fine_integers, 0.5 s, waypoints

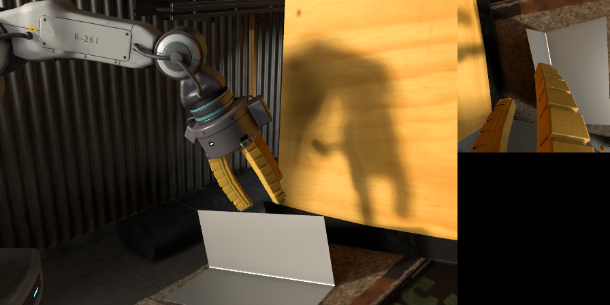R 612 -24 1215, 50 -2 -87, -46 -85 -24, 51. Camera 558 -669 1529, -1 93 -36, 100 1 0
61159,-2391,121471,-28116,8037,-7625,5144

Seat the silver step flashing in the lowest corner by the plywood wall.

61385,-2693,121363,-28017,8156,-7824,5044
